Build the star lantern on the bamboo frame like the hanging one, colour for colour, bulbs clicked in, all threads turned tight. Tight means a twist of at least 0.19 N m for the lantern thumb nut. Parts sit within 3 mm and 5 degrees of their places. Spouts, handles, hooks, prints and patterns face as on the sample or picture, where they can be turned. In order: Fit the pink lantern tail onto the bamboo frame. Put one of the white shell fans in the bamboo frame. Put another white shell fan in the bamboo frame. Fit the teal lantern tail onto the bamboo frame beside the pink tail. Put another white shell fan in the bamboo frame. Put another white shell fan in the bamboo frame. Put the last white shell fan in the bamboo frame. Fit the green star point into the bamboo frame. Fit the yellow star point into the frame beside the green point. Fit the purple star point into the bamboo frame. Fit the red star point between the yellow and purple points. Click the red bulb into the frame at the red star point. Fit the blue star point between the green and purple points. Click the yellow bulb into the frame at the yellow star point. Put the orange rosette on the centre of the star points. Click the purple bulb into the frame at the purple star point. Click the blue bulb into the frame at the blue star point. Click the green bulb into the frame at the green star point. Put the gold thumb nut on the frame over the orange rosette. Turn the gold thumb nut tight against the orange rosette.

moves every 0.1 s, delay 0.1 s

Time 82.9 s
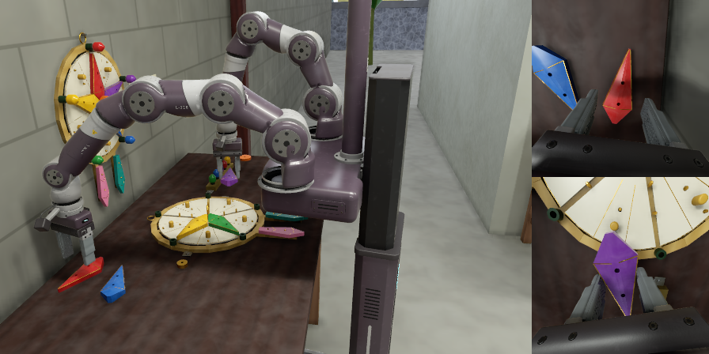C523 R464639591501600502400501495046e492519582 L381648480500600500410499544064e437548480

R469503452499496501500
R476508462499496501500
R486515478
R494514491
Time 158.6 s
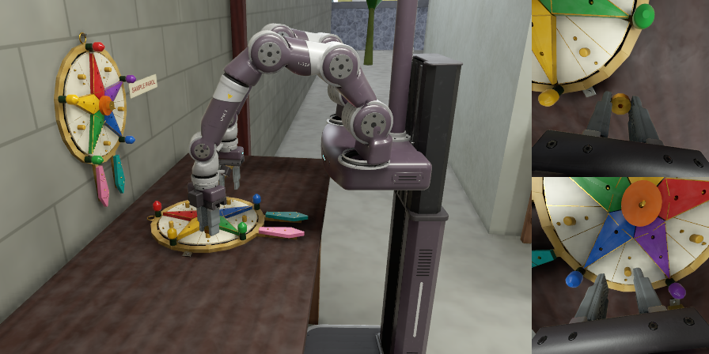C523 R467639574501600500402500519038e508527584 L461641503501600499581499441027e502527505

R485500561500500501500 L491499558501448501500
R485501560 L491499557501449500500
R485501560 L491499557501448500500
R484500559 L490500557501449501500
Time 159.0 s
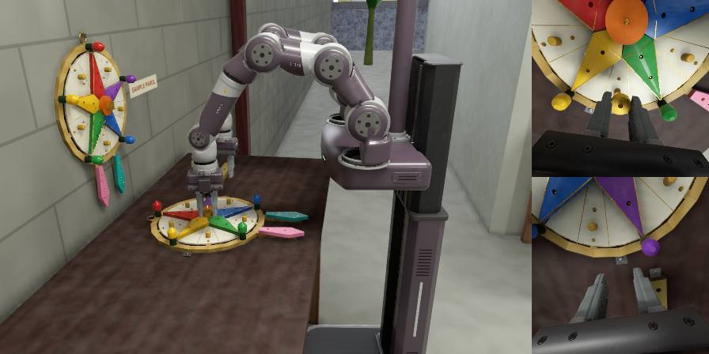C523 R461639600500600499402500519038e505528600 L457641528501600499599500515027e500529519

R485500555 L491500553501452501500
R489500544 L494499541501462501500
R493500529 L496499528501475501500
R497500514 L498499514501487500500
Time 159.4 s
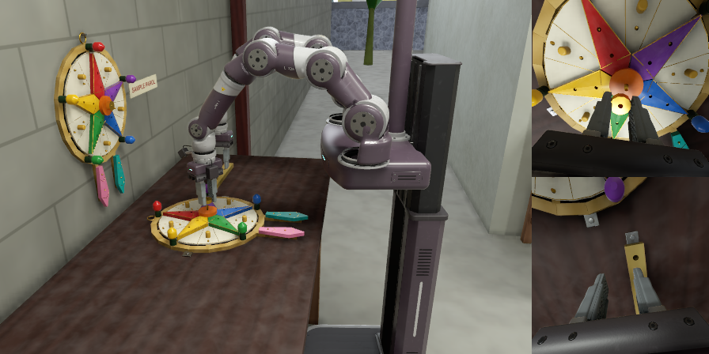C523 R455639622500600499402500519038e502531613 L454641548500600499571501571027e499533531

R500499504
hold
R501499499
hold
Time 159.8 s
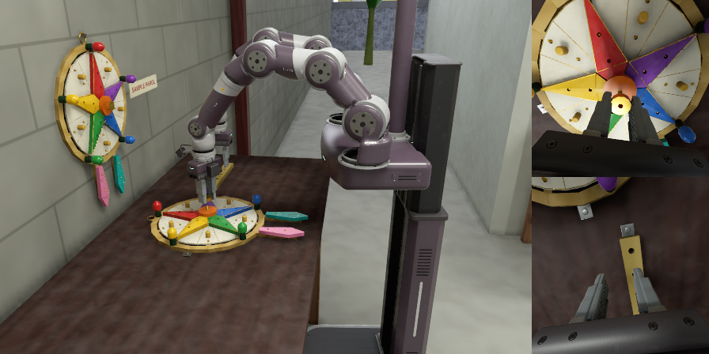C523 R455639624500600500402500519038e502532615 L453642550501600499566500575027e499535533

hold
R501499499
R501499498
hold
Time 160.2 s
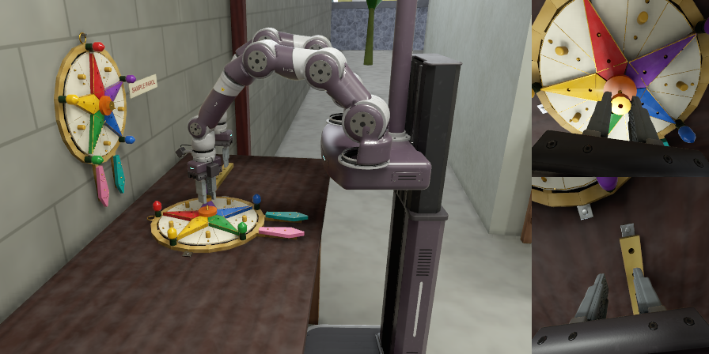C523 R455640624500600500402500519038e502532615 L453642550501600499566500575027e499535533

hold
hold
L500504499
L500509499501500501500
L501510499
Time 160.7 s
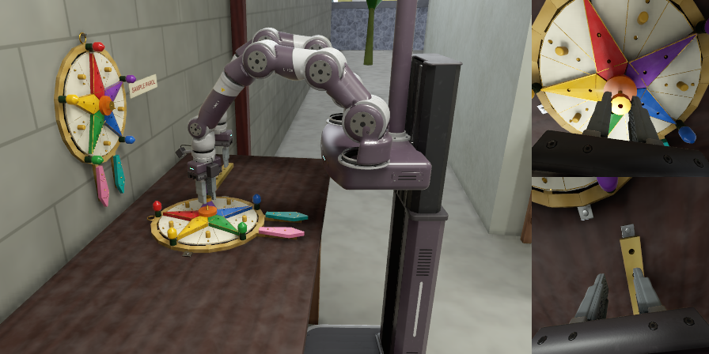C523 R455640624500600500402500519038e502532615 L453642550501600499566500575027e499535533

L501507499
L501503499
hold
hold
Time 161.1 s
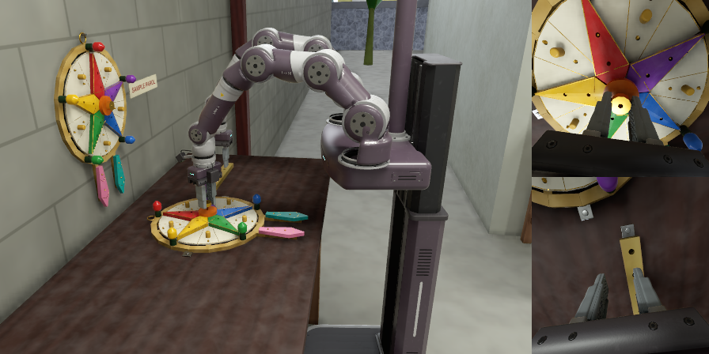C523 R455640624500600500402500519038e502532615 L453646550500600500566500575027e498537533

hold
L501504499
L501508499500503500500
L501506499500522500500
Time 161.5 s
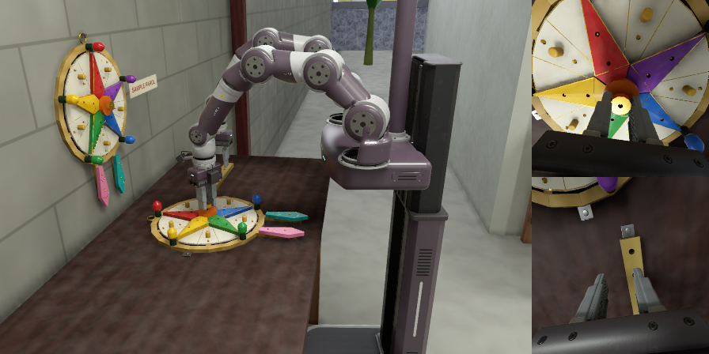C523 R455640624500600500402500519038e502532615 L453647550500600500566500575027e498538533

L501501500500543500500
R501499499 L500500499500553501500
L500500499500555501500
L500500499499554501500
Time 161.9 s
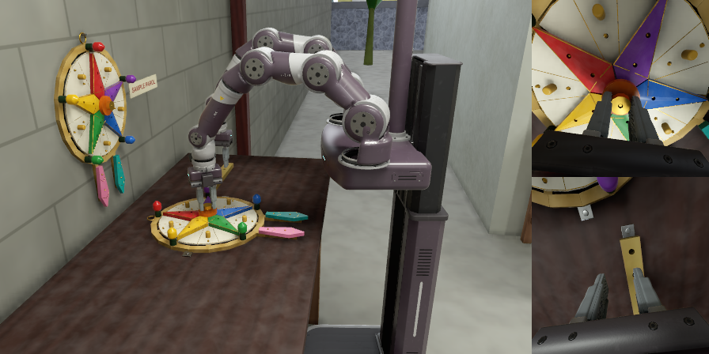C523 R455640624500600500402500519038e502532615 L453648550500600500598500522027e497539533

L500500500499554501500
L500500500500555501500
L500500500500554501500
L500500500500554501500
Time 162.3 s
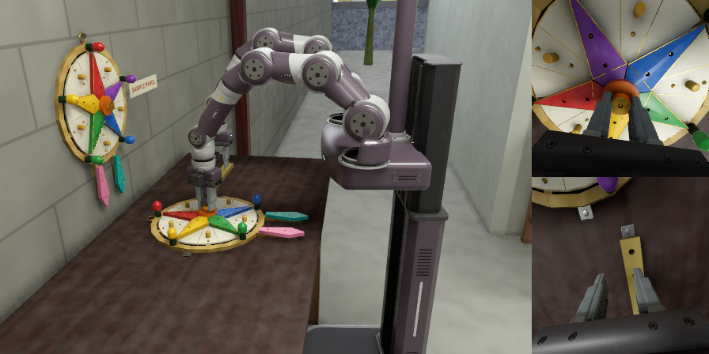C523 R455640624500600500402500519038e502532615 L453648550500600500583500444027e497539534

L501500500500554501500
L501500500500554501500
L501500500500555500500
L501500500500554500500
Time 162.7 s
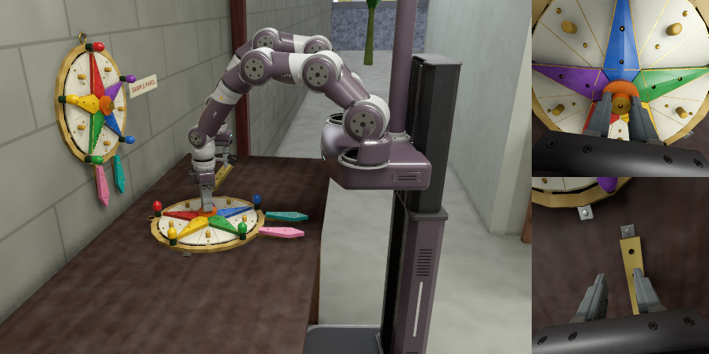C523 R455640624500600500402500519038e502532615 L453648550500600500516500401027e497539534

L501500500500554501500
L501500500500554500500
L501500500500554500500
L501500500500554501500
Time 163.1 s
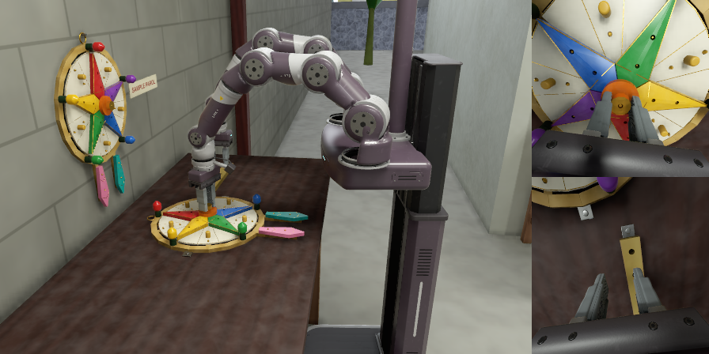C523 R455640624500600500402500519038e502532615 L453648550500600500439500420027e497540534

L501500500500554501500
L501500499499554501500
L501500499499554501500
L501500499500554501500
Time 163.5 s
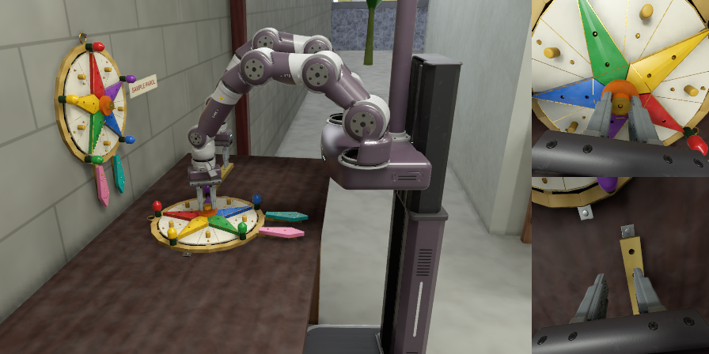C523 R455640624500600500402500519038e502532615 L453648550501600500401501489027e497540534

L501500499500555501500
L501500499500554501500
L501500499500554501500
L501500499500554501500
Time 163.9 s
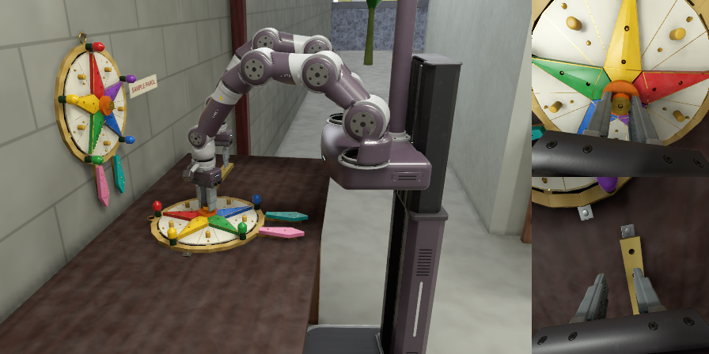C523 R455640624500600500402500519038e502532615 L453648550501600500424501565027e497540534

L501500499500554501500
L501500499500553501500
L501500499500550501500
L501500499500532501500
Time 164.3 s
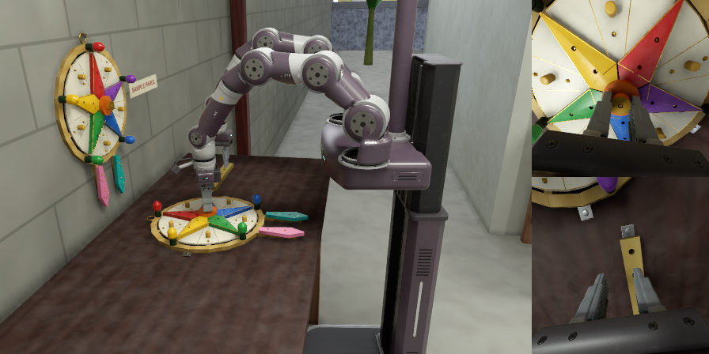C523 R455640624500600500402500519038e502532615 L453648550501600500494500600027e497540534

hold
hold
hold
L501500499500500500510
L501500499500500500509
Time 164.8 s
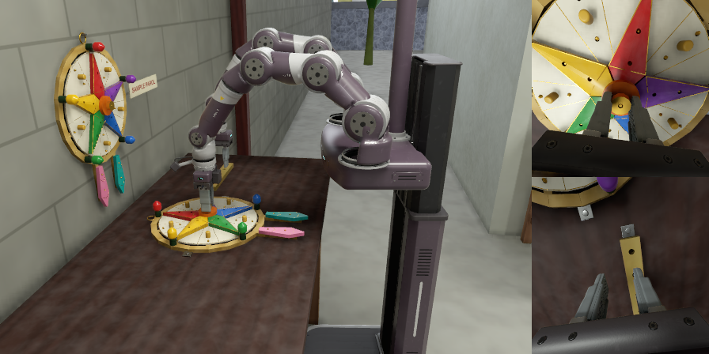C523 R455640624500600500402500519038e502532615 L453648550500600500513500599027e497539534

hold
hold
L501499500501488501500
L501499500501467500500
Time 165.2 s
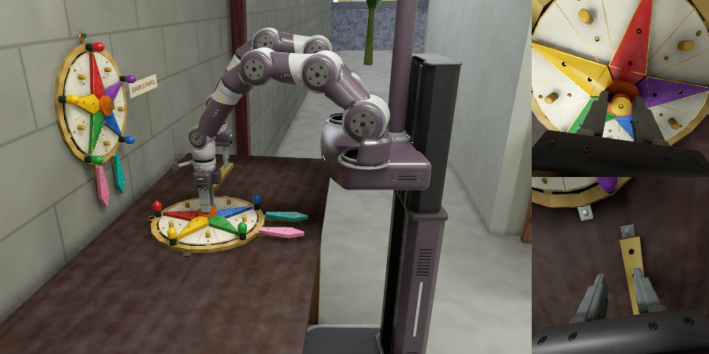C523 R455640624500600500402500519038e502532615 L453649550500600500513500599036e497540534

L500499500500453500500
L500499500500448500500
L501499500500448500500
L501499500500447500500
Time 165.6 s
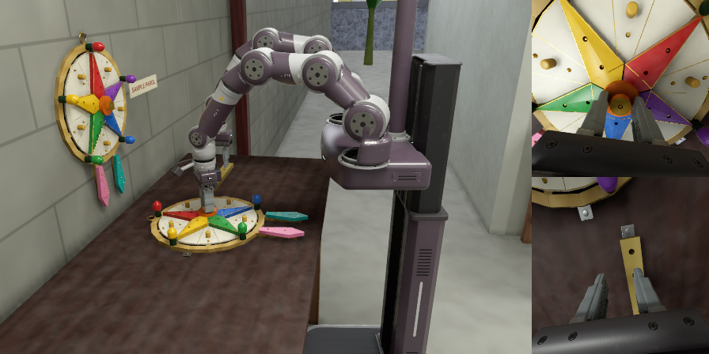C523 R455640624500600500402500519038e502532615 L453649550500600500463500593036e497539534

L501499500500447500500
L500500499501448500500
L500500499501448500500
L501499499500448500500
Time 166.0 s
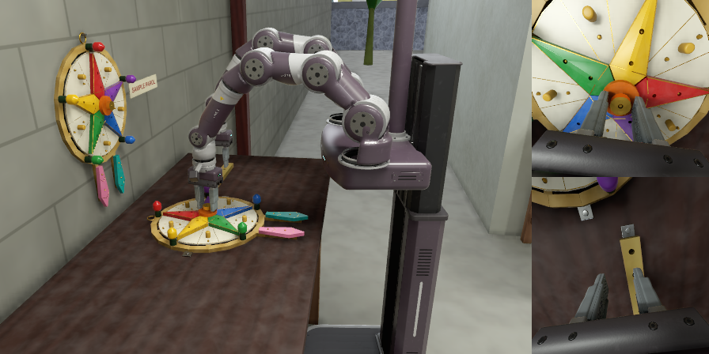C523 R455640624500600500402500519038e502532615 L453649550500600500408500539036e497540534

L501499499500448500500
L501499500501447500500
L501499500501448500500
L501499499500448499500
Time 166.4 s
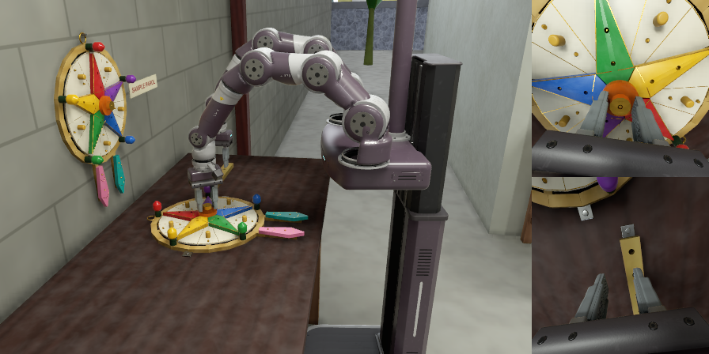C523 R455640624500600500402500519038e502532615 L453649550500600500412500453036e497540534

L501499499500448499500
L501499499501448500500
L501499499501448500500
L501499499500448500500
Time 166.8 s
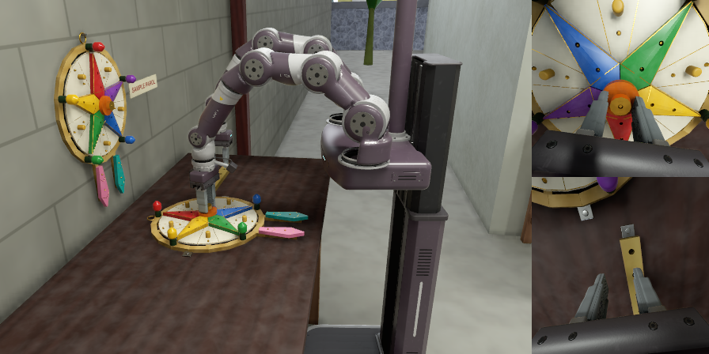C523 R455640624500600500402500519038e502532615 L453649550500600500470500405036e497540534

L501499499500448500500
L501499500500448500500
L501499500501448500500
L501499499501448500500
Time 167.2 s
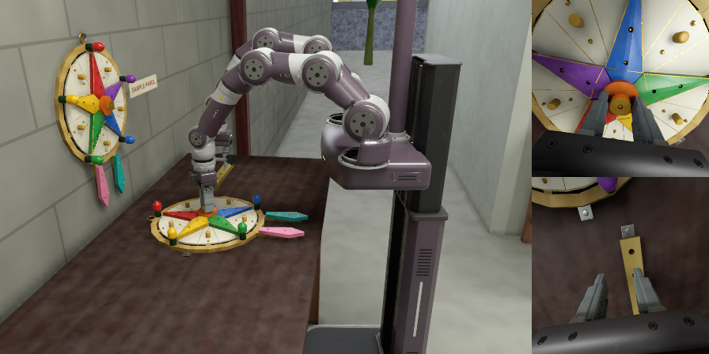C523 R455640624500600500402500519038e502532615 L453649550500600500546500411036e497540534

L501499499500447500500
L501499499500448500500
L501500500501448500500
L501500500501448500500
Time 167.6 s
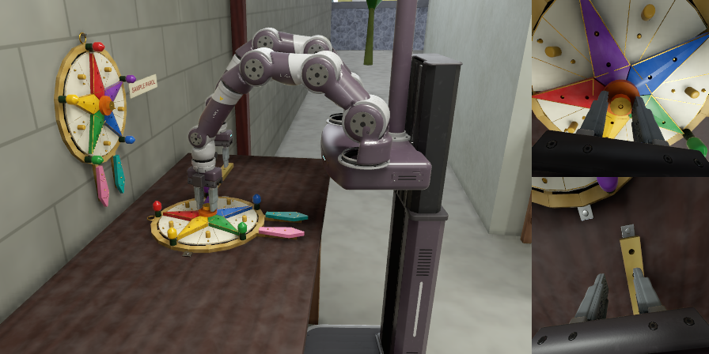C523 R455640624500600500402500519038e502532615 L453649550500600500595500470036e497540534

L501499499500448500500
L501499499500448500500
L501499500500460500500
L501499500500480500500
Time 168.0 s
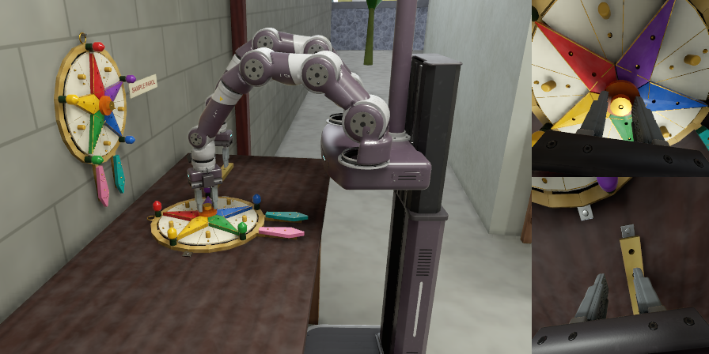C523 R455640624500600500402500519038e502532615 L453649550500600500589500546036e497540534

hold
hold
L501499499500501500483
hold
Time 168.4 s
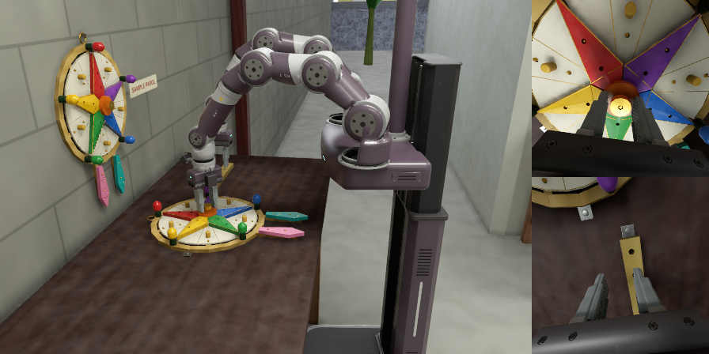C523 R455640624500600500402500519038e502532615 L453649550500600500579500561036e497540534

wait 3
L501499499500500501490
hold
hold
L501499499500521500500
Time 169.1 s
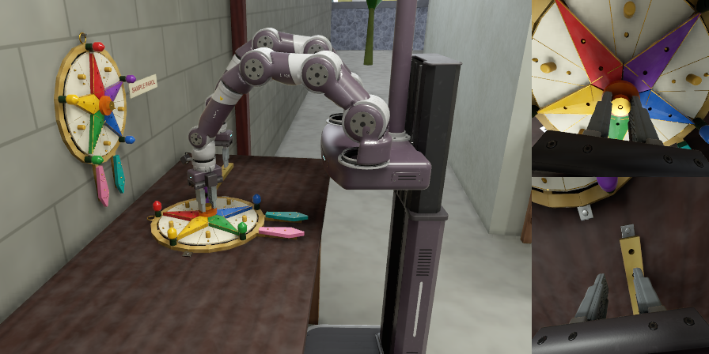C523 R455640624500600500402500519038e502532615 L453649550500600500579500561027e497540534

L501499499500543500500
L501499499500552501500
L501499499500552501500
L501499499500552501500
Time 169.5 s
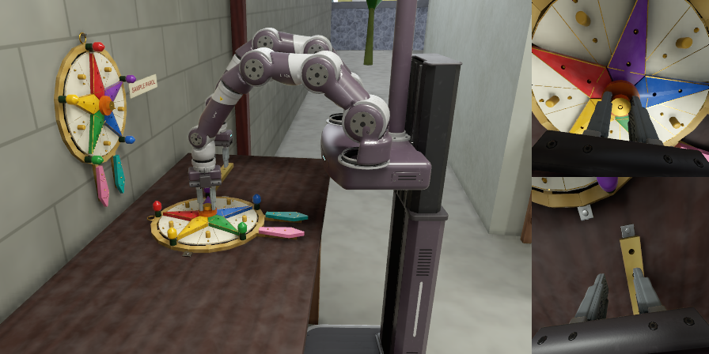C523 R455640624500600500402500519038e502532615 L453649550500600500600500504027e497540534

L501499499500552501500
L501499499500553501500
L501499499500552501500
L501499499500552501500
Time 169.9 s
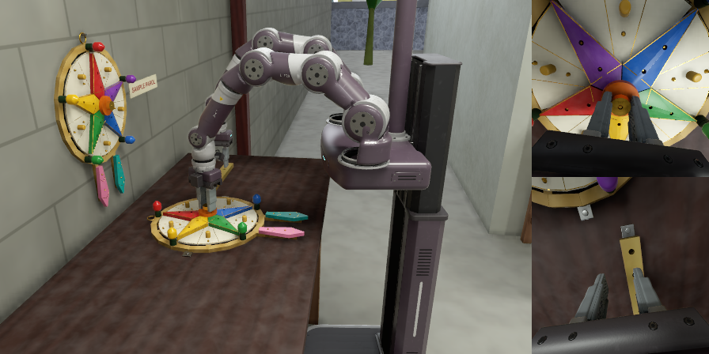C523 R455640624500600500402500519038e502532615 L453649550500600500580500440027e497540534

L501499499500553501500
L501499499500552501500
L501499499500552501500
L501499499500552501500
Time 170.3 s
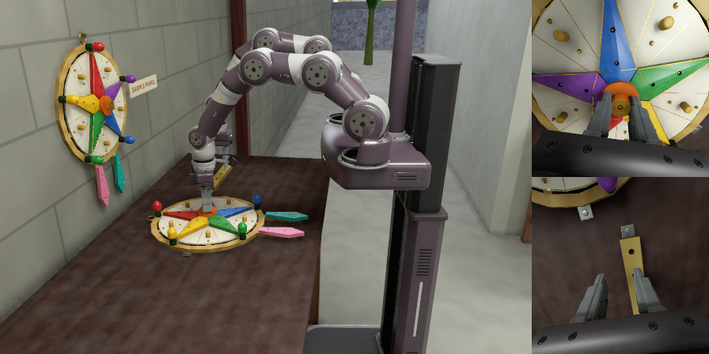C523 R455640624500600500402500519038e502532615 L453649550500600500504500400027e497540534

L501499499500552501500
L501499499500552501500
L501499499500552501500
L501499499500553501500
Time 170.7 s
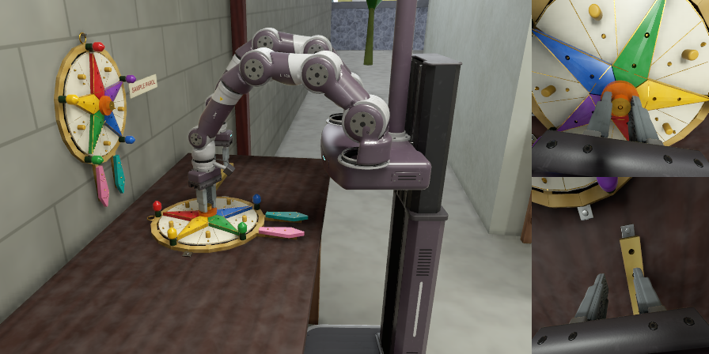C523 R455640624500600500402500519038e502532615 L453649550500600500432500426027e497540534

L501499499500552501500
L501499500500552501500
L501499500500552501500
L501499500500552501500
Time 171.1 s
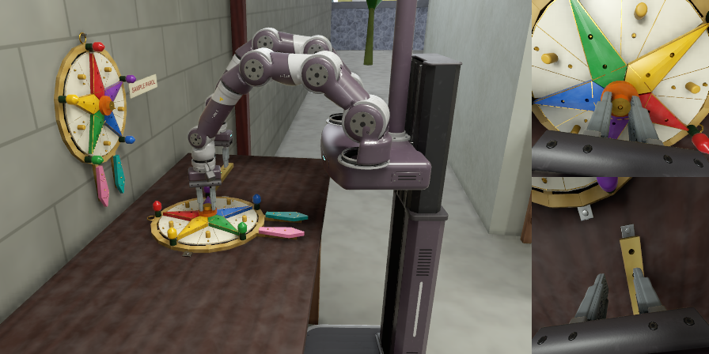C523 R455640624500600500402500519038e502532615 L453649550501600500400501496027e497540534

L501499499500552501500
L501499499500552501500
L501499499500552501500
L501499500500553501500
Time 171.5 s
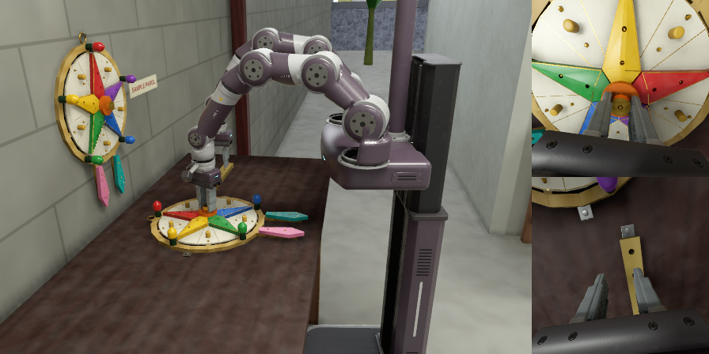C523 R455640624500600500402500519038e502532615 L453649550501600500426501567027e497540534

L501499500500553501500
L501499500500552501500
L501499499501549501500
L501499499501530501500
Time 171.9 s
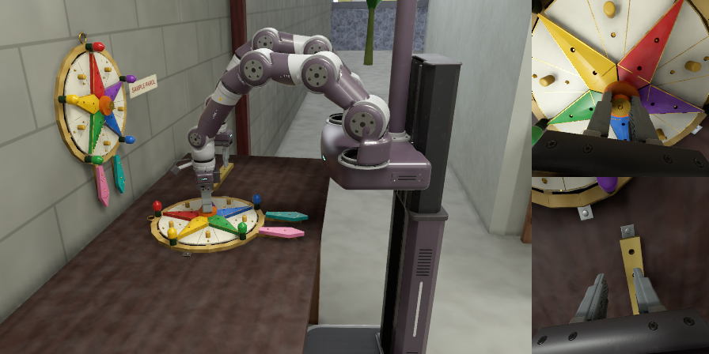C523 R455640624500600500402500519038e502532615 L453649550501600499495501600027e497540534

L501499499501511501500
hold
hold
L501499500501499501510
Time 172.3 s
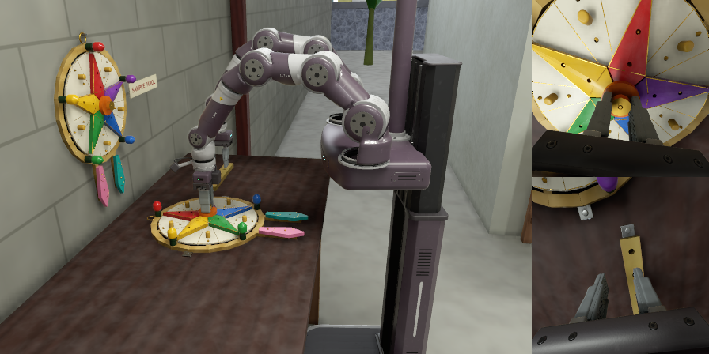C523 R455640624500600500402500519038e502532615 L453649550500600500514500599027e497540534

L501499500501499501509
hold
L501499499500500500500
L501499499500497500500
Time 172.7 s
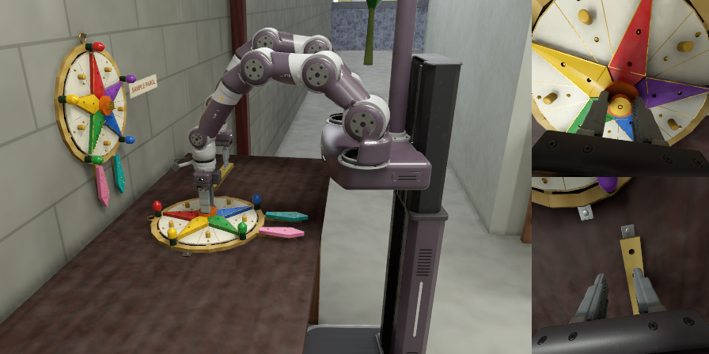C523 R455640624500600500402500519038e502532615 L453649550500600500513500599036e497540534

L500499500500478500500
L501499500500458500500
L501499499501450500500
L501499499501448500500
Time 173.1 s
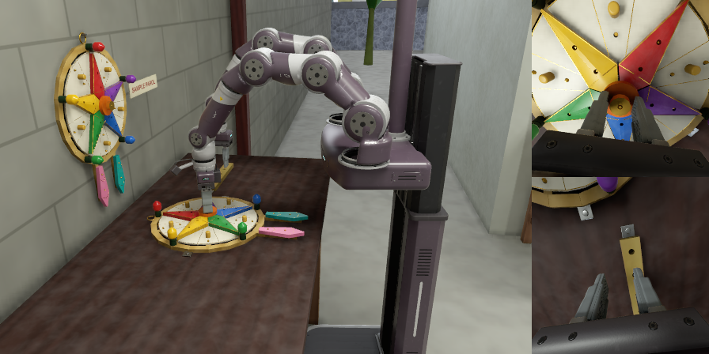C523 R455640624500600500402500519038e502532615 L453649550500600500472500596036e497540534

L501499499500448500500
L501499500500448500500
L501499500500448500500
L501499500500448500500
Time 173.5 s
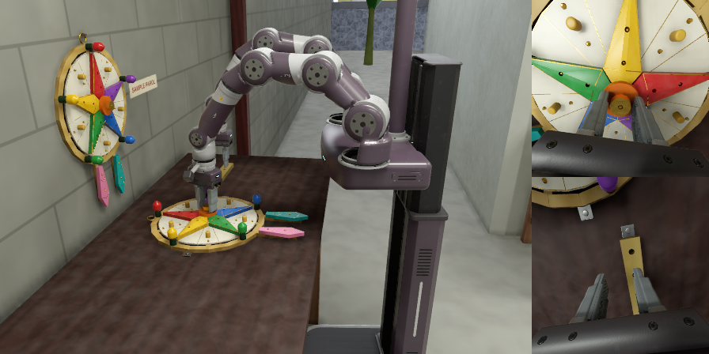C523 R455640624500600500402500519038e502532615 L453649550500600500417500556036e497540534

L501499499501448500500
L501500499501448500500
L501500499501448499500
L501499500500447499500
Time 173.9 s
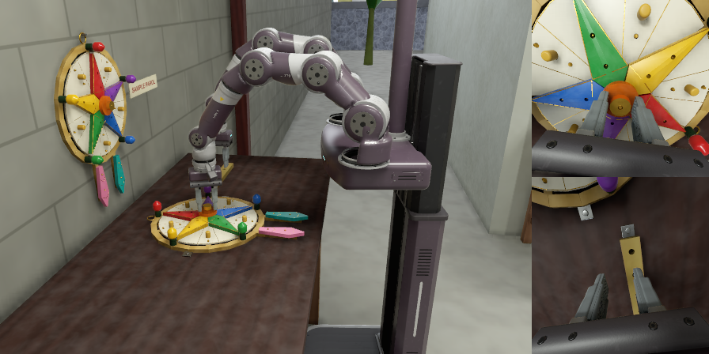C523 R455640624500600500402500519038e502532615 L453649550500600500404500472036e497540534

L501499500500447500500
L501499500500448500500
L501499499501448500500
L501499499501448500500
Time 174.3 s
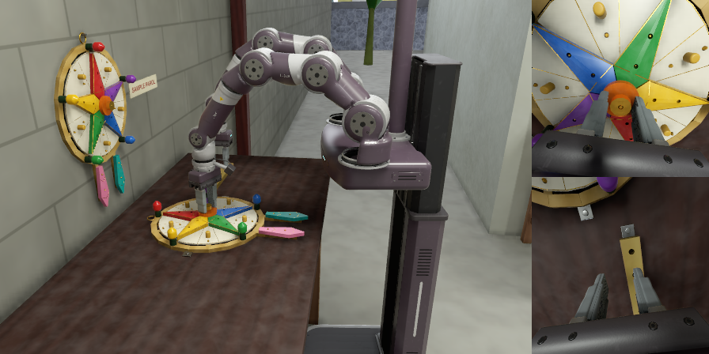C523 R455640624500600500402500519038e502532615 L453649550500600500452500412036e497540534

L501499499500448500500
L501499499500448500500
L501499500501448500500
L501499500501448500500
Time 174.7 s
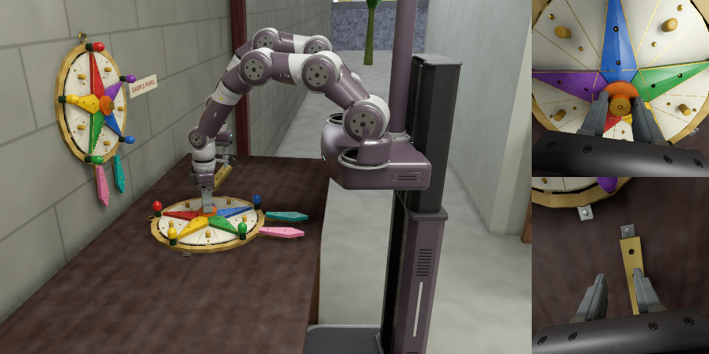C523 R455640624500600500402500519038e502532615 L453649550500600500528500404036e497540534

L501499499500448500500
L501499499500448500500
L501499500501448500500
L501499500501448500500
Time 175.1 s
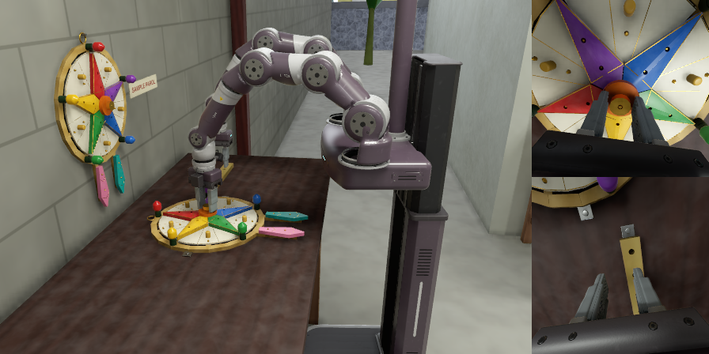C523 R455640624500600500402500519038e502532615 L453649550500600500582500443036e497540534

L501499499500448500500
L501499499500448500500
L501499500500448500500
L501499500501451500500
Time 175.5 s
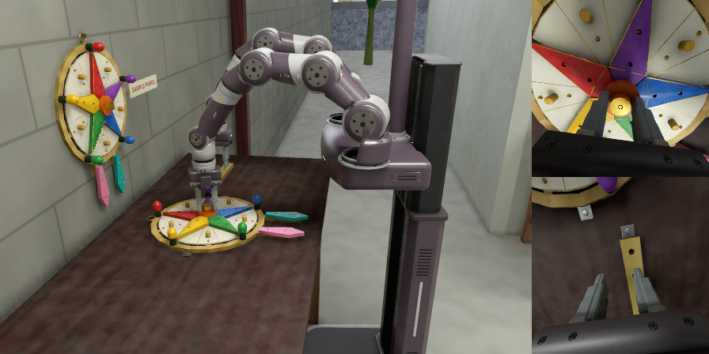C523 R455640624500600500402500519038e502532615 L453649550500600500598500518036e497540534

L501499499501470500500
L501499499500489500500
hold
L501499500500501500483
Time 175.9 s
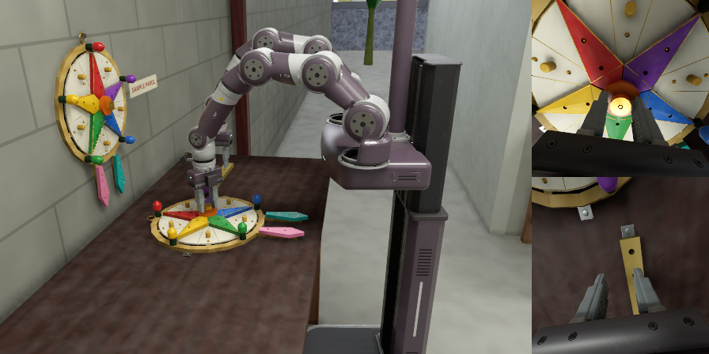C523 R455640624500600500402500519038e502532615 L453649550500600500579500561036e497540534

hold
hold
hold
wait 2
L501499499500521501500
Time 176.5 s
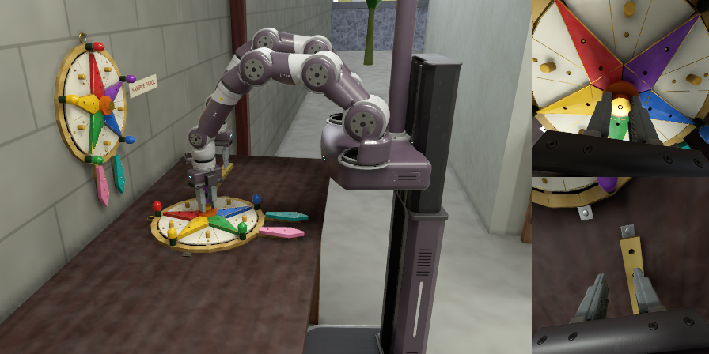C523 R455640624500600500402500519038e502532615 L453649550500600500579500561027e497540534

L501500499500543501500
L501500499500552501500
L501499499500552501500
L501500499500552501500
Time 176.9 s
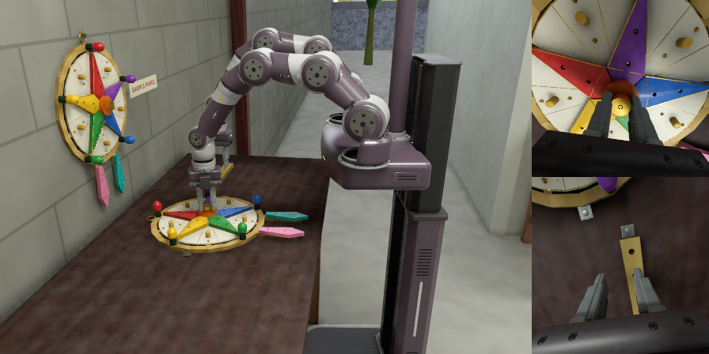C523 R455640624500600500402500519038e502532615 L453649550501600500600499504027e497540534

L501500499500552501500
L501500499500552501500
L501500499500553501500
L501500499500552501500
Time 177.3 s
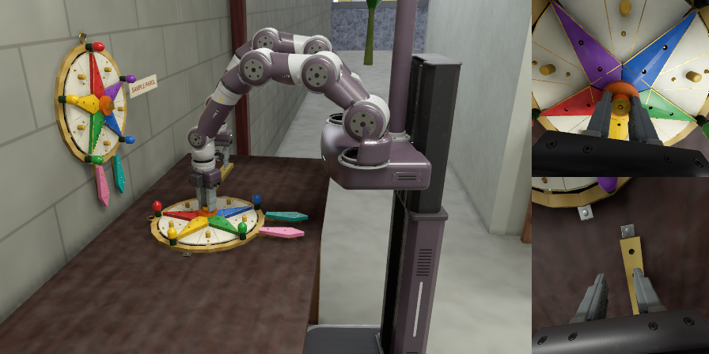C523 R455640624500600500402500519038e502532615 L453649550501600500574499433027e497540534

L501500499500552501500
L501500499500552501500
L501500499500553501500
L501499499500552501500
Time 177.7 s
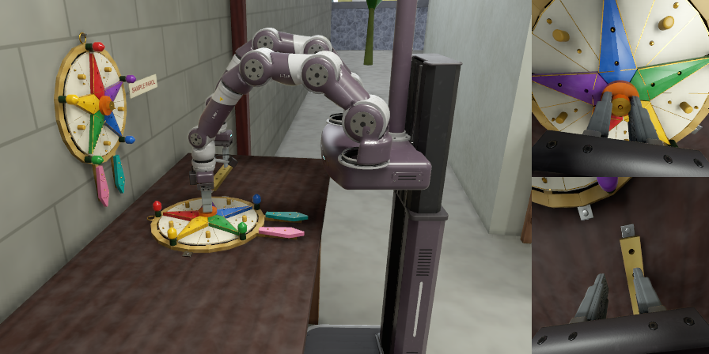C523 R455640624500600500402500519038e502532615 L453649550500600500505500400027e497540534

L501499499500552501500
L501499499500553501500
L501499499500552500500
L501500499500552500500
